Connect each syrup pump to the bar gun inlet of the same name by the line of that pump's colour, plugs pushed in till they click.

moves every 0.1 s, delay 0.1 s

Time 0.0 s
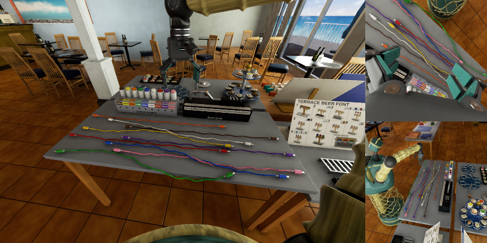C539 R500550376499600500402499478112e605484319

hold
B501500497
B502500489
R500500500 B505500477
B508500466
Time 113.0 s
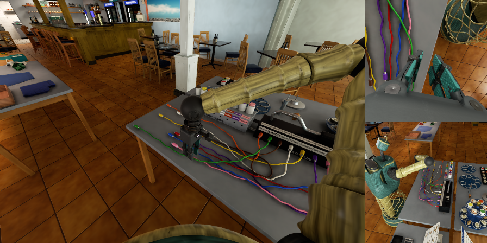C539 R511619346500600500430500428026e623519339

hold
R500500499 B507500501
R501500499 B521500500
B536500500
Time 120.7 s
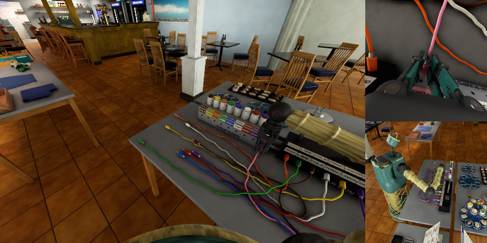C539 R604638366500600500426500567016e680593274

R503500503
R503500503
R503499504
R504500504
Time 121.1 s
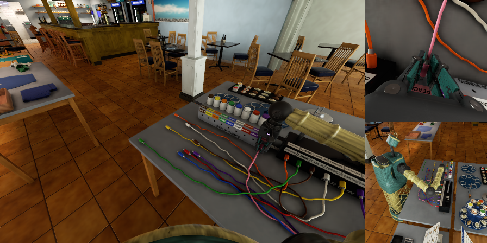C539 R605638368500600500426500567016e680593275

R504500505
R504500505
R505500506
R506500507
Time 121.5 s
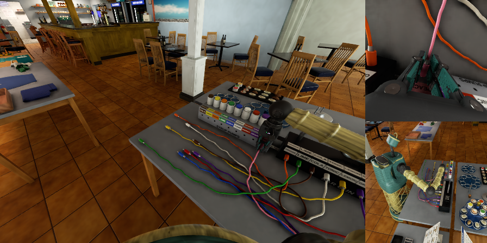C539 R606637369499600499426500567016e680592275

R506500507
hold
hold
hold
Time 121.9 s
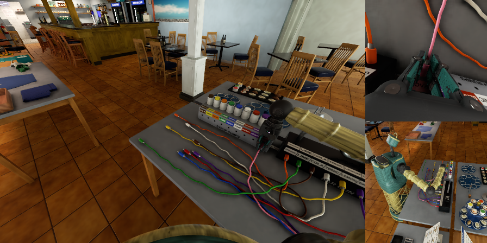C539 R607637370499600499426500567016e680592276

R505500505
R505500506
hold
R505500506
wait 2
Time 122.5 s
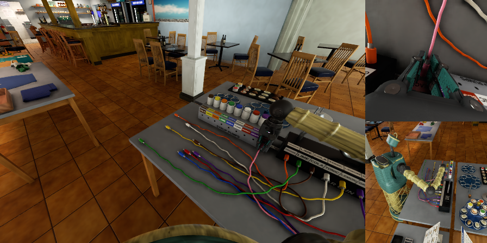C539 R607637370499600498426500567016e680591276

R502500502
R499500499
hold
R499499498
hold
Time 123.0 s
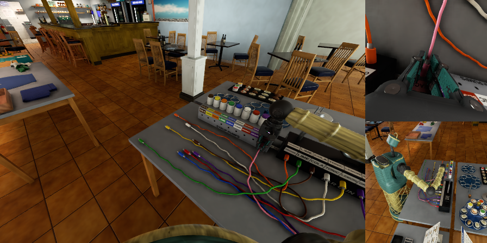C539 R607638370500600499426500567016e679592275

hold
R499499499500500500500
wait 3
R499499500
hold
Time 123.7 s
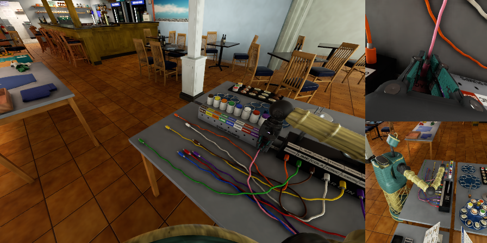C539 R607638370500600500426500567016e680592275

hold
hold
R499499499500500500510
hold
hold
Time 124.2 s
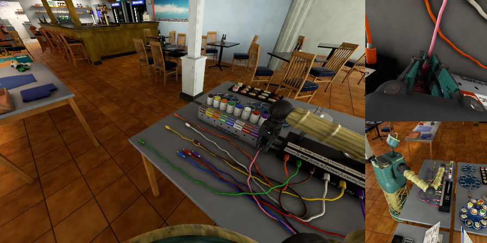C539 R607638370499600499426500567022e680592275

R500500500
R499497499
R493488494
R486479489500498499500
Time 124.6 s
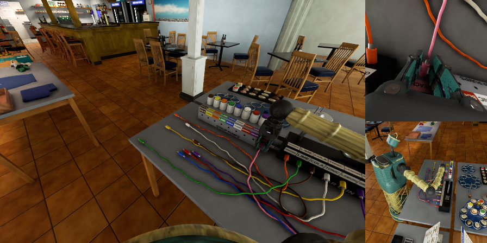C539 R606637369499600499426500567026e680592275

R477480490500492499500
R470486493500485500500
R466493496500481500500
R464498498500481501500
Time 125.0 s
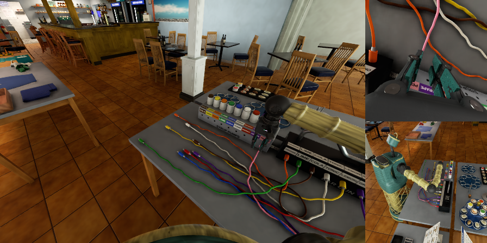C539 R596629365500600500416500555026e679585279

R464500499500481501500
R464500500500481501500
R464500500500481500500
R464500499499480500500
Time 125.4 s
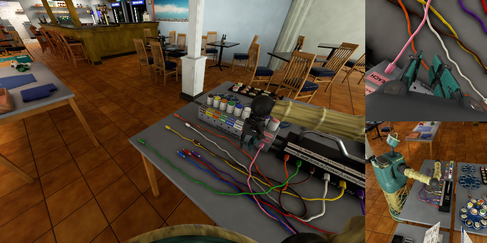C539 R578629365501600500403501525026e674563293

R464500499499480501500
R464500500500481501500
R464501500500481501500
R463500499500480501500
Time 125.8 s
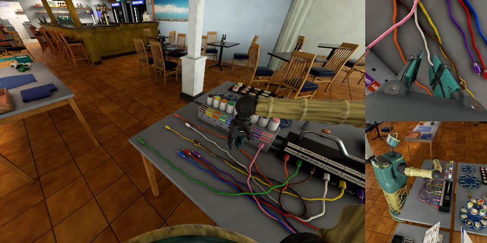C539 R563630365501600499400501496026e664546307

R464500499500481501500
R465500499500481501500e475481527
R464500500500480501500e475483527
R464501500500480501500e472484528
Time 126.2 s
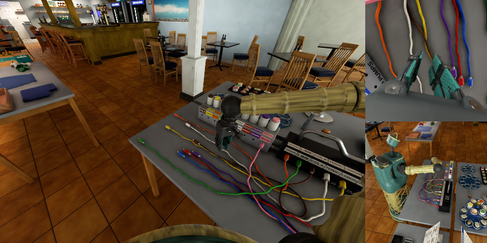C539 R548629365501600500406501467026e652536320

R464501499500481501500e472484526
R464501499500481501500e470486526
R464503500500481501500e469489526
R467506500500481501500e471493524
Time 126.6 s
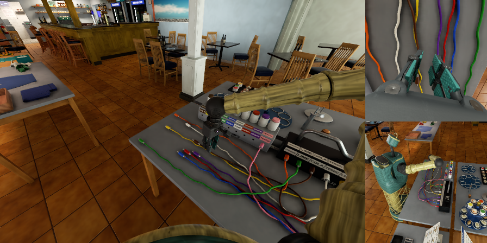C539 R534630364501600500417501444026e642531329

R474512500500483501500e476499521
R483515500500486501500e483503516
R492510500500492501500e492504508
Re500502501
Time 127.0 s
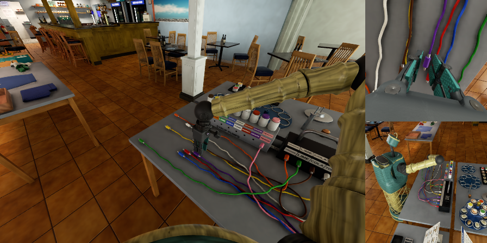C539 R524635364500600500433500426026e631529338

hold
hold
R497509497500500501497
R496518495
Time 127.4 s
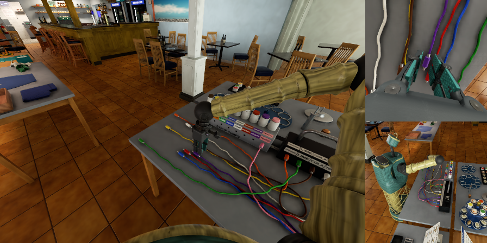C539 R524636364500600500433500426026e631529339

R498520496
R499517499e500509506
R499512500
R500508500
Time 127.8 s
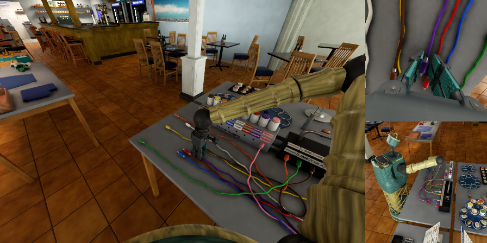C539 R523644363499600500433499426023e629532342

hold
hold
R500501500500500500477
hold
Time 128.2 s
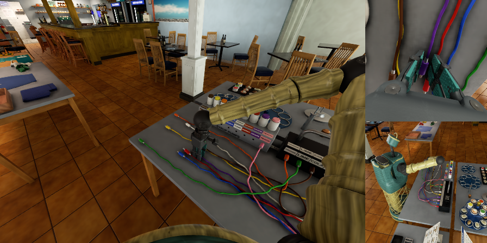C539 R523645363499600500433499426022e628533342

hold
hold
hold
hold
R502488500500501500500
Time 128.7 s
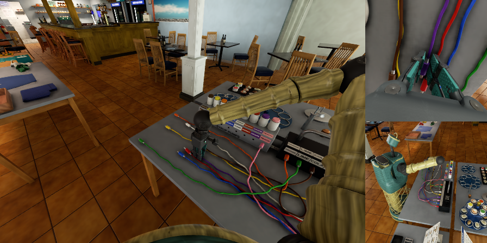C539 R523645363499600500433499426016e629533342

R505476500500503500500
R510471500500509500500
R513472501499515500500e519494481
R517474502499518499500e520498481
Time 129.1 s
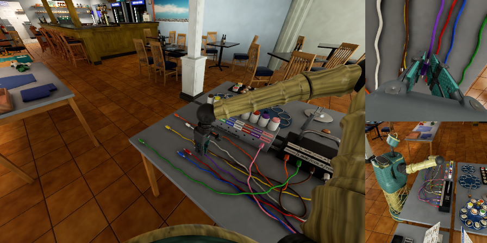C539 R526635363498600500426499433016e633530337

R521478503500519499500
R524482503500519499500
R527485502500519499500
R528489503500519499500
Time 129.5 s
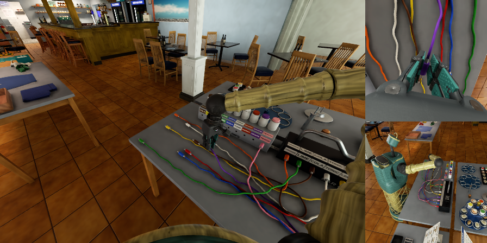C539 R536626364498600500410498456016e642530328

R530493503500519499500e525513477
R530495503500518499500
R530496503500518499500
R530497503500519499500
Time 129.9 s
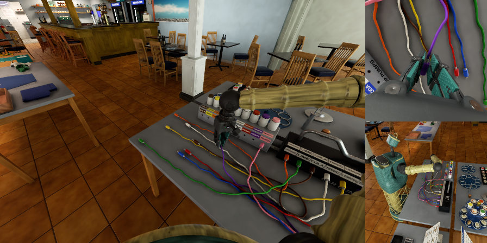C539 R549623366499600500401499484016e653535317

R530499502500519499500
R531500503500519499500e521523478
R531500503500519499500
R530500503500519499500
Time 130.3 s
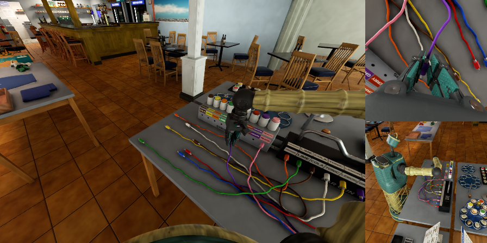C539 R563623367499600500401499513016e663543307

R530501502500518499500
R530502503500518499500
R530504503499519499500
R529507503499519499500
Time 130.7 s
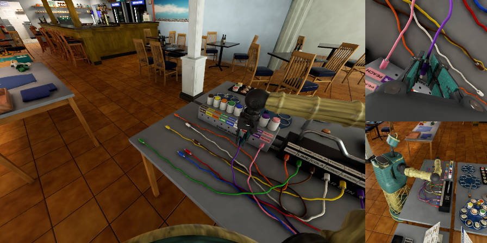C539 R577624368499600500409499541016e671555296

R528510503500518499500
R525514505501517499500
R523518508500515499500
R518521510500509499500
